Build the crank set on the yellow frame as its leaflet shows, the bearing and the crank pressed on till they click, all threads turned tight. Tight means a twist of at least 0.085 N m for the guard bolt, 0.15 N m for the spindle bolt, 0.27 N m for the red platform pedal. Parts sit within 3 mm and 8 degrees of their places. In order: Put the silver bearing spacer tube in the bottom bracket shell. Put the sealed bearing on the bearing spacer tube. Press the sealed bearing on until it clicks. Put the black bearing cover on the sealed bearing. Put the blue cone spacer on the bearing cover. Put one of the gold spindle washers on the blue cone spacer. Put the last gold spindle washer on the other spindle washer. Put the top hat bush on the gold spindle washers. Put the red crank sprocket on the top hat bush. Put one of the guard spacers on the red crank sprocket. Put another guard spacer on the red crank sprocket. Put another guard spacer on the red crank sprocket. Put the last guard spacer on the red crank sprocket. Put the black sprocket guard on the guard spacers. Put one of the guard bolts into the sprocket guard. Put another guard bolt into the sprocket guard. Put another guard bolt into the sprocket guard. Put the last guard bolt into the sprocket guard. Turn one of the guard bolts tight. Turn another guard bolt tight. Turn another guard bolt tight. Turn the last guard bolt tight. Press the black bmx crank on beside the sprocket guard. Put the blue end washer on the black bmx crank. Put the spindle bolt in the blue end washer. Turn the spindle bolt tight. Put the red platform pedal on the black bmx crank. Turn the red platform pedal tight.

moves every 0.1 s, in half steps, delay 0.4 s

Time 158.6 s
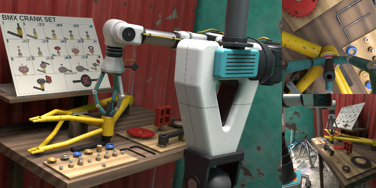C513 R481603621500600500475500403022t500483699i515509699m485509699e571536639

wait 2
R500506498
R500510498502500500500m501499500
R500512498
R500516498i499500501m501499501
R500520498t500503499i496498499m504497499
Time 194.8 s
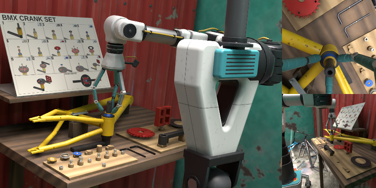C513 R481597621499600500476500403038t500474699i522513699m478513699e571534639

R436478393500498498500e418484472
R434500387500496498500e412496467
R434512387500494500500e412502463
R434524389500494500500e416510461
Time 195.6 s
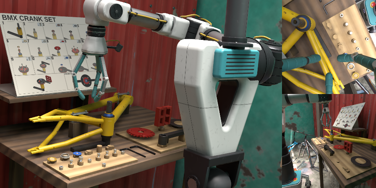C513 R463586593500600501479501402038t500474699i522513699m478513699e546526630

R445570407500494502500
R454586420500494502500
R462592434
R478584457
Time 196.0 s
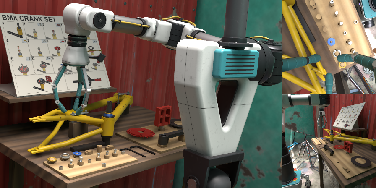C513 R453594576501600500482500402038t500474699i522513699m478513699e534528622

R489564477
R496540492e498518496
R500526496
R500512498
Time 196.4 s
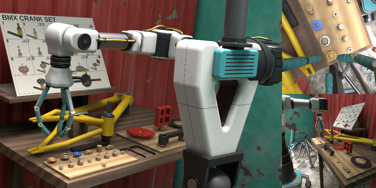C513 R444611562501600500485500401038t500474699i522513699m478513699e521539612

hold
hold
hold
R502508498
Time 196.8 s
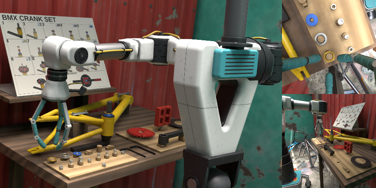C513 R444617561500600500485500401038t500474699i522513699m478513699e520541611

R502520498
R502536498
R502542498500498500500
R502538498
R502528498
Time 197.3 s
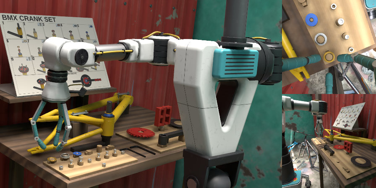C513 R444618561500600500485500401038t500474699i522513699m478513699e521542611

R500516498500500500500
R500510498
hold
hold
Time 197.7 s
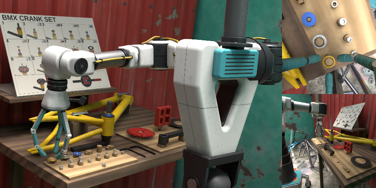C513 R444625561500600500486500401038t500474699i522513699m478513699e521546611

hold
Rt500503500i499499500m502499500
Rt500505500i497498500m504498500
Rt500505500m504498500
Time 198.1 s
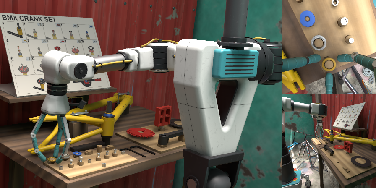C513 R444627561500600500486500401038t500474699i522513699m478513699e521547611

Rt500504500i497498500m504498500
Rt500501500i501500500m500499500
Rt500502499i498499499m503498499
hold
Rt500502500i497498500m504498499
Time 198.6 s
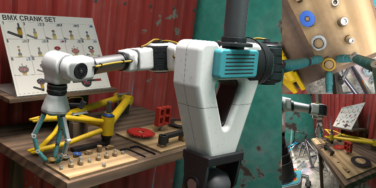C513 R444627561500600500486500401028t500480699i518511699m482511699e521547611

hold
Rt500502500
hold
hold
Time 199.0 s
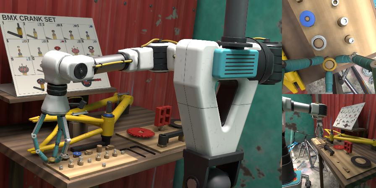C513 R444627561500600500486500401027t500482699i518510699m482510699e521547611

R500494498t500503499i496498499m505497499
R500490498
R500482498
R502474500t500503499i496498499m504498499
